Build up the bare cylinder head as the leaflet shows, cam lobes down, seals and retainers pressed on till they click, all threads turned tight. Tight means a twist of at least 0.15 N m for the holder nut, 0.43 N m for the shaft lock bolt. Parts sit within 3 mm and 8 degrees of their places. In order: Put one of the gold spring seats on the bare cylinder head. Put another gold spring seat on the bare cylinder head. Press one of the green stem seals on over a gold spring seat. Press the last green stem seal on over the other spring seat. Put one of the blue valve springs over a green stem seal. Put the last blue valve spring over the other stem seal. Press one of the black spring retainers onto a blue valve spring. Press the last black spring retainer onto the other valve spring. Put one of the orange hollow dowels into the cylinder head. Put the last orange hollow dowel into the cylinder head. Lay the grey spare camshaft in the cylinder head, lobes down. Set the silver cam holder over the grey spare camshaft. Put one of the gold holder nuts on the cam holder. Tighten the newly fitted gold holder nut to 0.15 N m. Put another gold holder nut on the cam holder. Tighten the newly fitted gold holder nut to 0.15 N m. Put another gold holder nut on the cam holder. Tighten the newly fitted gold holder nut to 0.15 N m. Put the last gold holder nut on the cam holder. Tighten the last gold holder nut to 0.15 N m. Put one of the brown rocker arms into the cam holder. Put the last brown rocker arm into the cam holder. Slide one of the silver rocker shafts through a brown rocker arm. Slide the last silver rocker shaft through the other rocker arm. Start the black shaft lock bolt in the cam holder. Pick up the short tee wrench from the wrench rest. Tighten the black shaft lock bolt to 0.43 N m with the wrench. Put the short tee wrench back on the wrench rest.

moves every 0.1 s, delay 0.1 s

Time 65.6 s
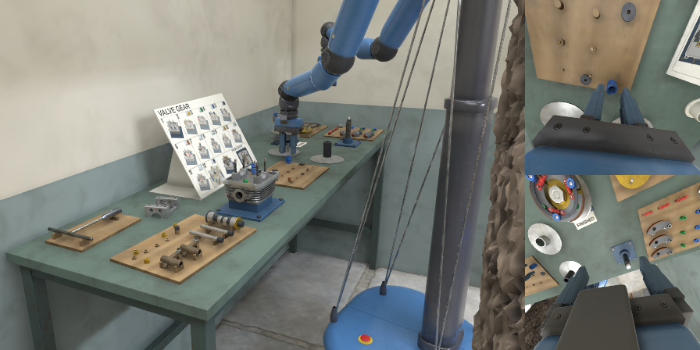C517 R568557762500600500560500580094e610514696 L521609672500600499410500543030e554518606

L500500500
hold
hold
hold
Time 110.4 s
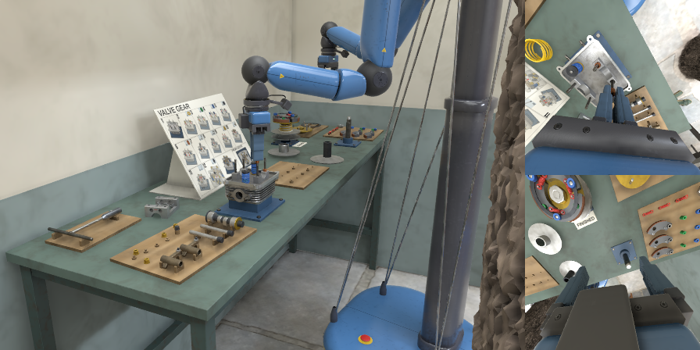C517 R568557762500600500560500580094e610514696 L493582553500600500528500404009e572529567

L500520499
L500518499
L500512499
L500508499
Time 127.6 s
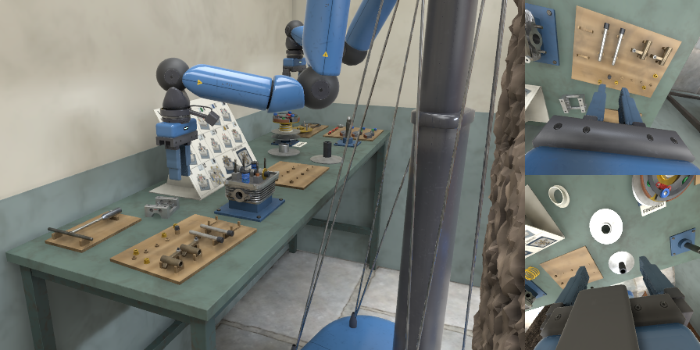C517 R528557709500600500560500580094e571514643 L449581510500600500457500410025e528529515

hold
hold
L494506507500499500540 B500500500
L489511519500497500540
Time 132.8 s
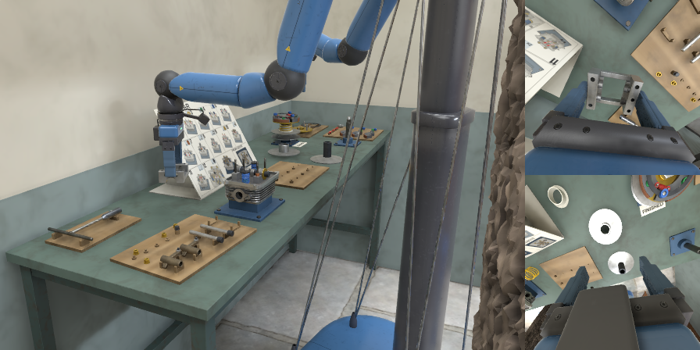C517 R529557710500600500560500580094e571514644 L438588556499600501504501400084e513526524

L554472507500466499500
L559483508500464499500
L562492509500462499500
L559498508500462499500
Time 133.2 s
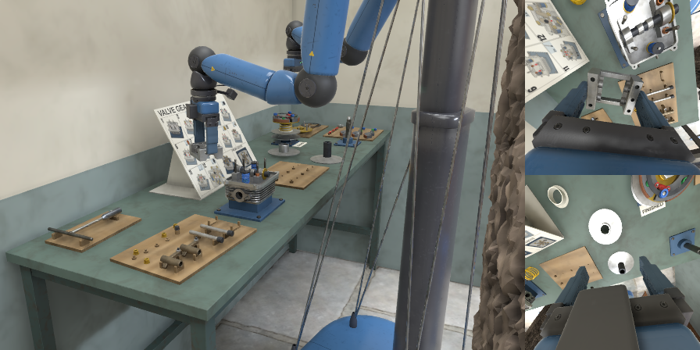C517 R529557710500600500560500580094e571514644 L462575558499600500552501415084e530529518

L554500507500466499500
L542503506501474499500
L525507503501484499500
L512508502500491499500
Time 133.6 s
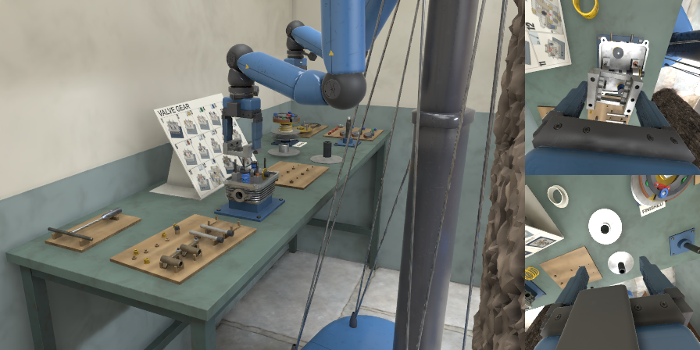C517 R529557710500600500560500580094e571514644 L485575561500600500586501450084e543529507

L505505501
hold
hold
hold
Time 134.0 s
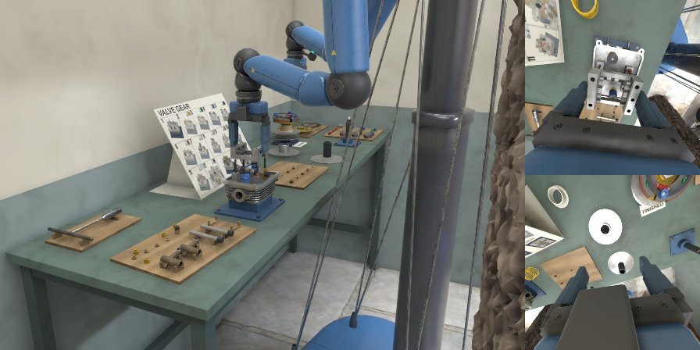C517 R529557710500600500560500580094e571514644 L488578562500600500590500457084e544528505

hold
hold
hold
L501502502
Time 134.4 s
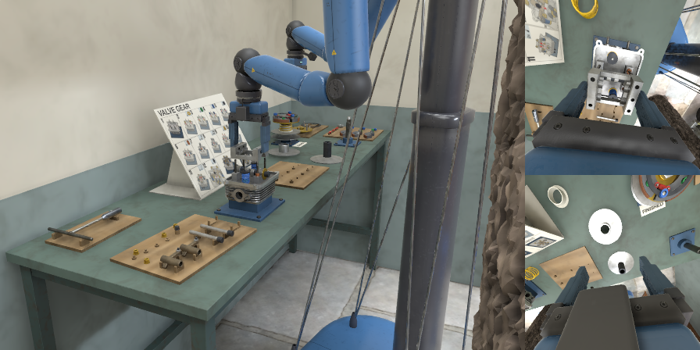C517 R529557710500600500560500580094e571514644 L488577562500600500590500457084e544528505

L501503503
L501503501500499501500
L501503500
L501503500
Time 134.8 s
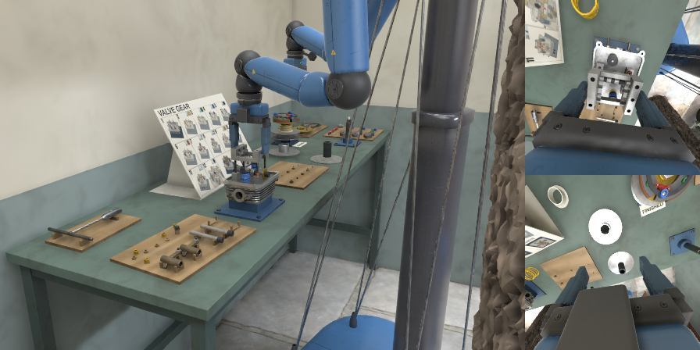C517 R529557710500600500560500580094e571514644 L488579562500600500590500457084e544528505

L500502500
hold
hold
hold
L500506500
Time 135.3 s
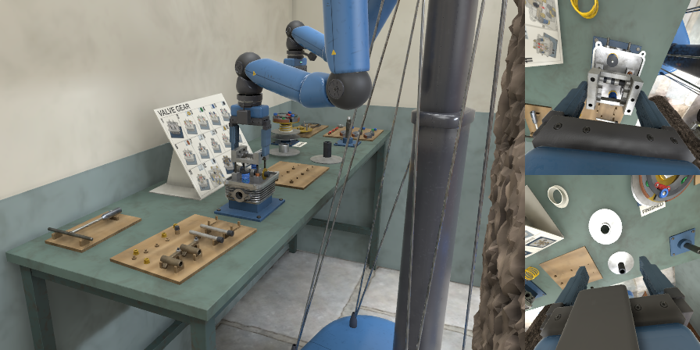C517 R529557710500600500560500580094e571514644 L488580562500600500590500457084e544528505

L500513500500501500500
L500514500
L500512500
L500509500
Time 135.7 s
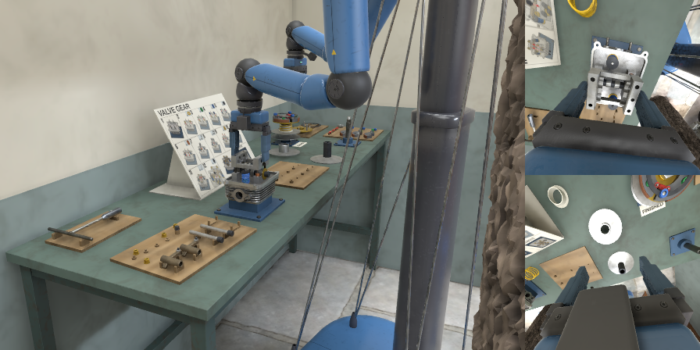C517 R529557710500600500560500580094e571514644 L488585562500600500590500457084e544528505

L500506500
L500504500
L500504500
hold
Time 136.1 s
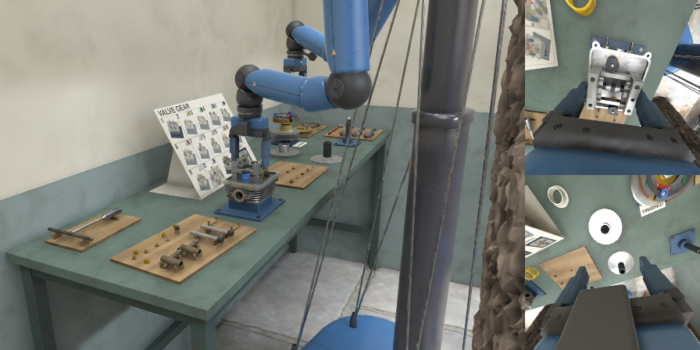C517 R529557710500600500560500580094e571514644 L488588562500600500590500457084e544528505

hold
L500501500500500499510
hold
hold
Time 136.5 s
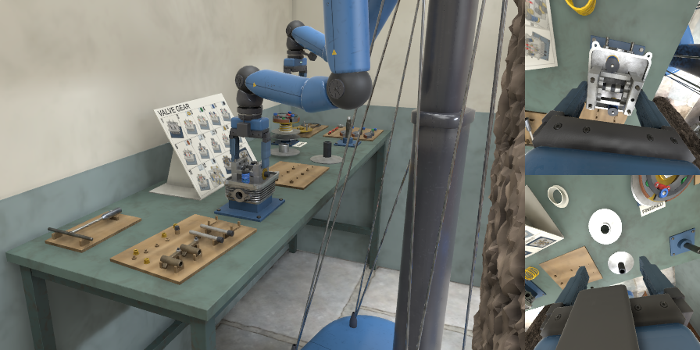C517 R529557710500600500560500580094e571514644 L488589562500600500590501457084e544528505

hold
L500498500
L500487499
L499478498
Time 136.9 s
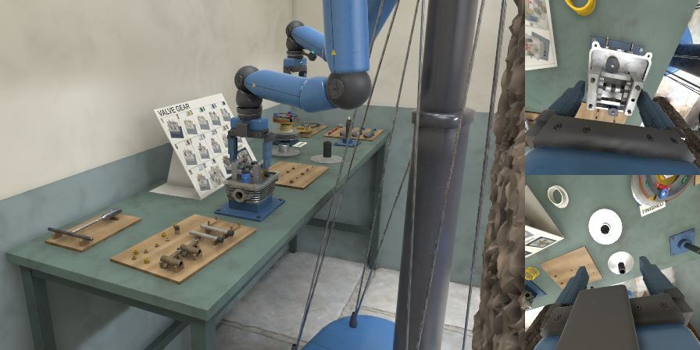C517 R529557710500600500560500580094e571514644 L488588562500600500590500457094e544528505

L495480495500499500500
L488486490500497500500
L476493479500494500500
L465499470500491500500
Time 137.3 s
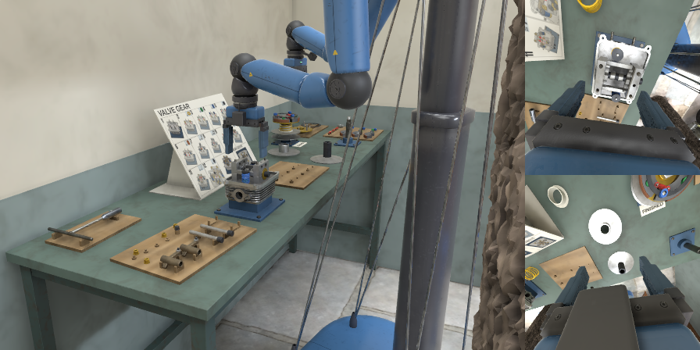C517 R529557710500600500560500580094e571514644 L484580559500600501591500460094e544528506

L458506464499489500500
L454512461499489500500
L455522461500489500500
L457531463499489501500
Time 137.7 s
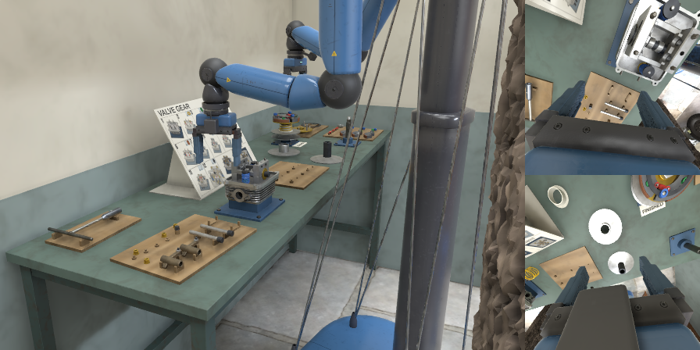C517 R529557710500600500560500580094e571514644 L465584543501600501597500475094e540529513

L459536465499490501500
L462537467499491501500
L467536472499492501500
L473533477500493501500
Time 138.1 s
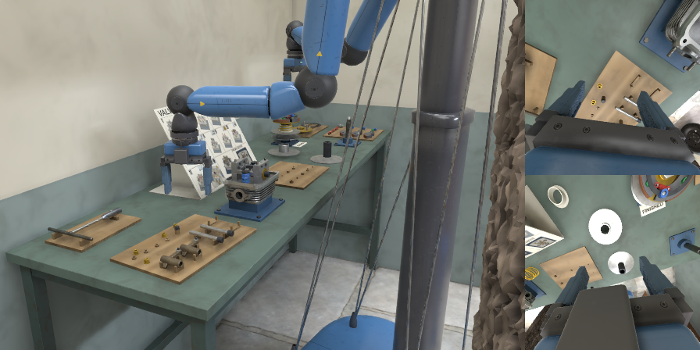C517 R529557710500600500560500580094e571514644 L447600528500600501599500490094e527529516

L484529486500496501500
L493524494499498500500
L498515498
L499505499
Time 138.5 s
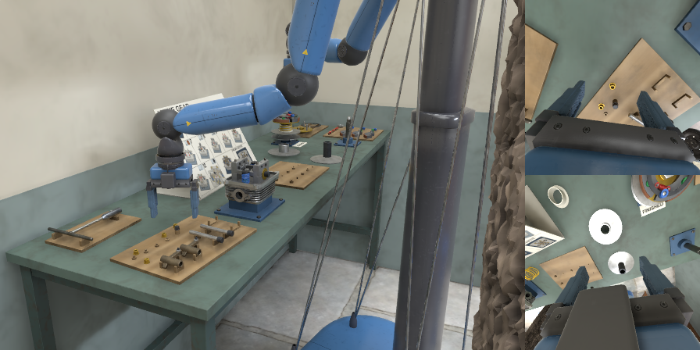C517 R529557710500600500560500580094e571514644 L441612523501600500600499496094e517528517

L500501500500500501500
hold
hold
hold
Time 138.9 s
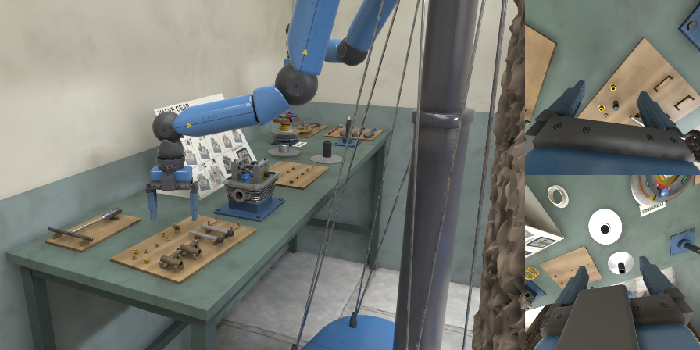C517 R529557710500600500560500580094e571514644 L441612523500600500600500496094e516528517

hold
L501507500500499500460
L502514500500498500460
L502513501500499500460
L501509501500500500460
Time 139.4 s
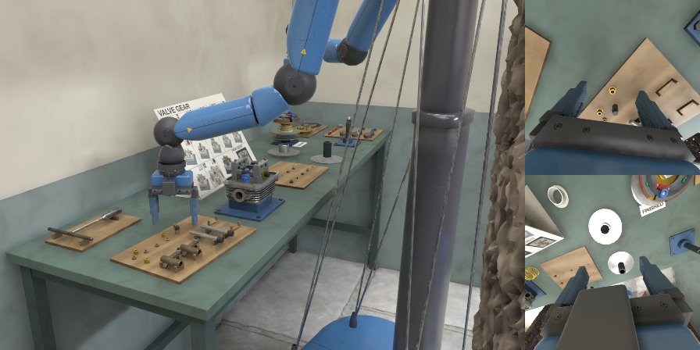C517 R529557710500600500560500580094e571514644 L441616523500600500600500497081e516528517

L500504500500500500460
L500501499500500500461
hold
hold
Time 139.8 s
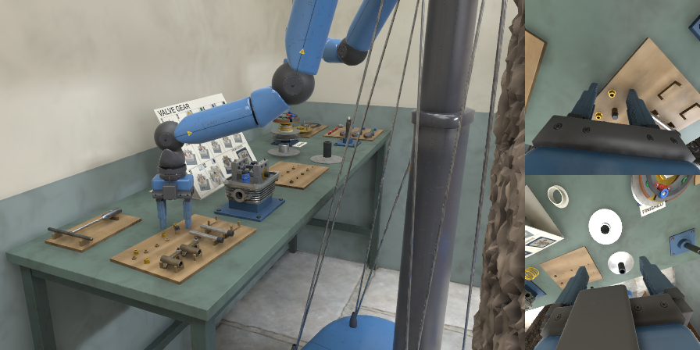C517 R529557710500600500560500580094e571514644 L442618523500600500600500497045e515527517

hold
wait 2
L500499500500500500480
hold
L500500500
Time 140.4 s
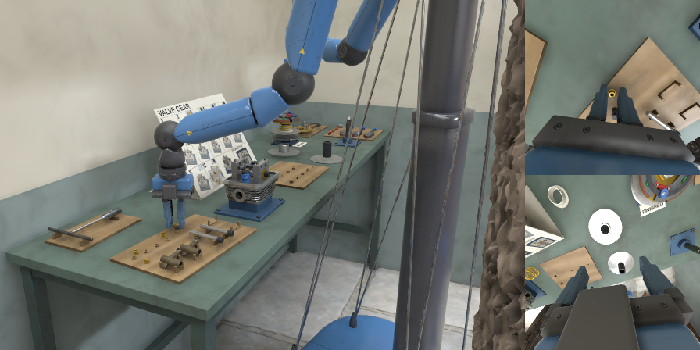C517 R529557710500600500560500580094e571514644 L441618523500600500600500497020e515527517

hold
hold
hold
L500492500
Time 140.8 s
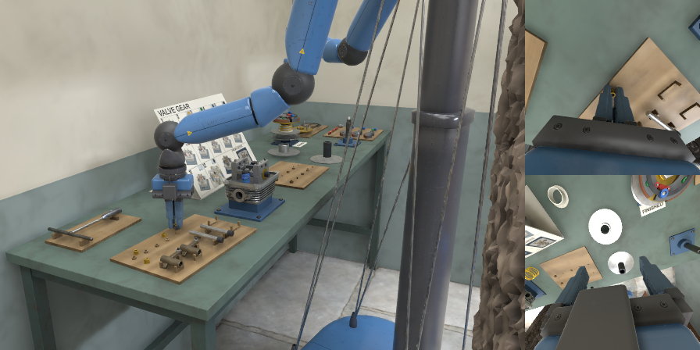C517 R529557710500600500560500580094e571514644 L441618523500600500600500497009e515527517

L500479500
L503469503500499500500
L508465508500497500500
L514464516500494500500
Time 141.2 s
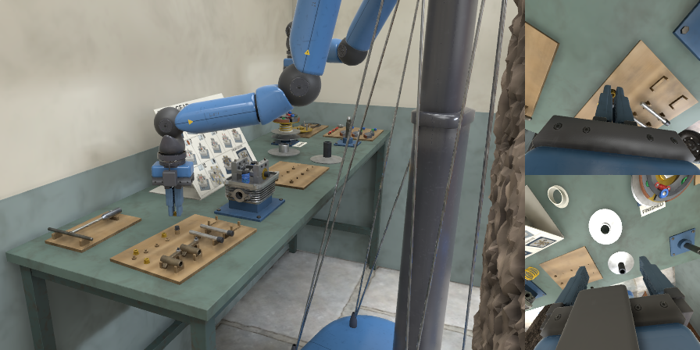C517 R529557710500600500560500580094e571514644 L442608524500600500600500498009e518528517

L522464526500491499500
L529464533500489499500
L532463537500488500500
L534465539500486500500
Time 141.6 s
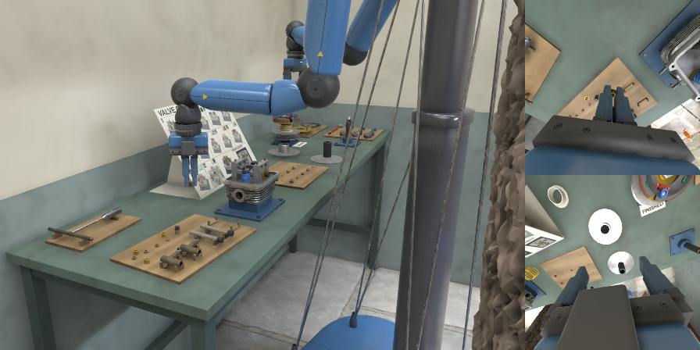C517 R529557710500600500560500580094e571514644 L453591536499600500599501513009e529529517

L537470542501485499500
L539479545501484499500
L541489547501484499500
L539496545501484499500
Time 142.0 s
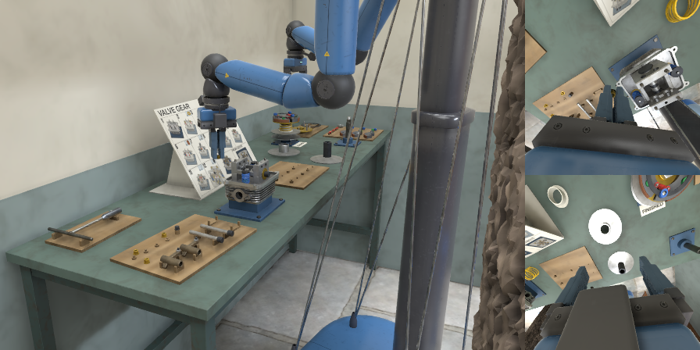C517 R529557710500600500560500580094e571514644 L469580555499600500594501535009e537529514

L534500540500486499500
L525504530500490499500
L515508518501494499500
L507509508501497500500
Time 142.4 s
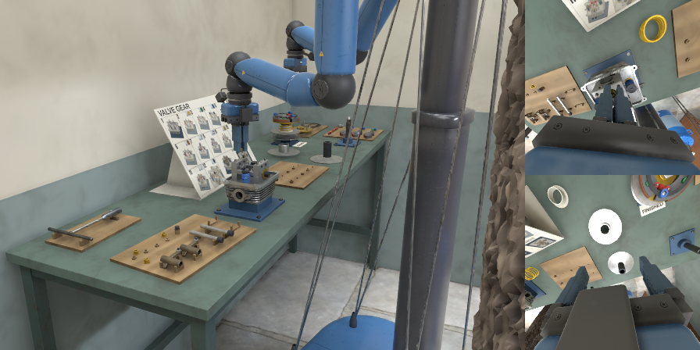C517 R529557710500600500560500580094e571514644 L482580570500600499586500551009e537529512

L503505502
L501502501
hold
hold
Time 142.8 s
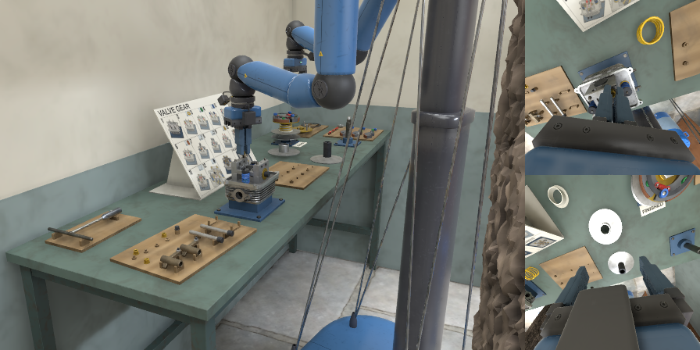C517 R529557710500600500560500580094e571514644 L483583571500600500585500553009e537529512

hold
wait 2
L501502500
L501504500
L500504500
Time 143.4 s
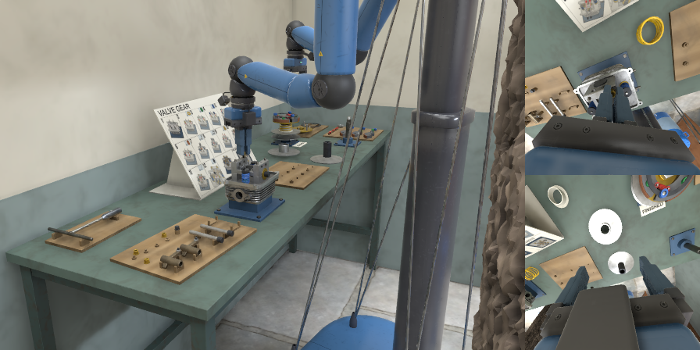C517 R529557710500600500560500580094e571514644 L483583571500600500585500553009e537529512

L500503500500503500500
L501502500500523500500
L501502500500544500500
L500502500500553500500
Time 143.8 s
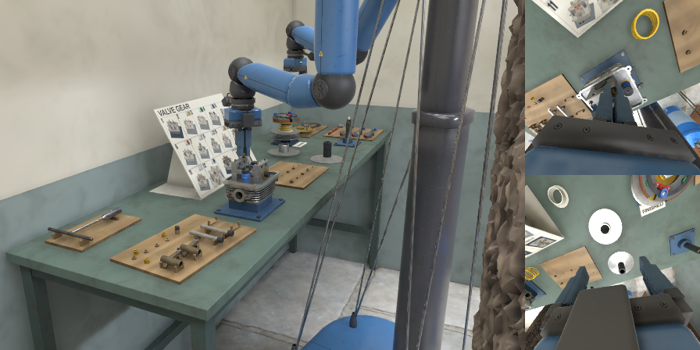C517 R529557710500600500560500580094e571514644 L483584571500600500595500531009e537529512

L500502500500554500500
L500502500500555500500
L500502500500555500500
L500502500500555500500
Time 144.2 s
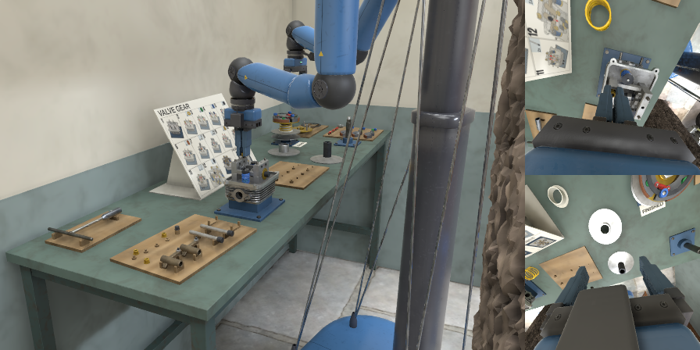C517 R529557710500600500560500580094e571514644 L483584571500600500587500451009e537529512

L500502500500555500500
L500502500500555500500
L500502500500555500500
L500502500500555500500
